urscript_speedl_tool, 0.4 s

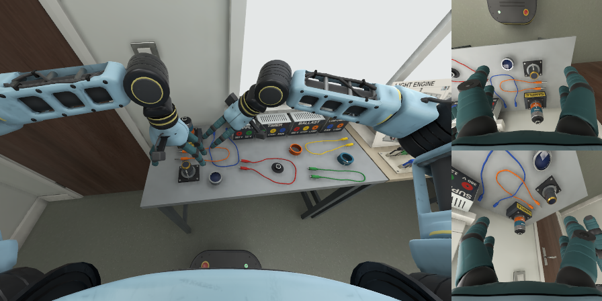R -8 341 354, -46 84 29, -60 -6 -80, 112, tips 19 -66 131, 19 66 131, -19 66 131, -19 -66 131. L -130 349 249, 0 100 0, -100 0 0, 112, tips 19 66 131, 19 -66 131, -19 -66 131, -19 66 131. Base. Head 0 52. Camera 592, 0 79 61, 100 0 0

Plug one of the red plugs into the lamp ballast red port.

speedl(in_tool([0.127, 0.058, -0.048, -0.08, 0.95, -0.60]), a=5) # right
rq_move(0) # right
set_thumb([0.000, 0.000, 0.000]) # right
set_index([0.000, 0.000, 0.000]) # right
set_middle([0.000, 0.000, 0.000]) # right
set_ring([0.000, 0.000, 0.000]) # right
speedl(in_tool([0.000, 0.000, 0.000, 0.00, 0.00, 0.00]), a=5) # left
rq_move(0) # left
set_thumb([0.000, 0.000, 0.000]) # left
set_index([0.000, 0.000, 0.000]) # left
set_middle([0.000, 0.000, 0.000]) # left
set_ring([0.000, 0.000, 0.000]) # left
set_base([0.000, 0.000, 0.000])
set_head([0.00, 0.00])
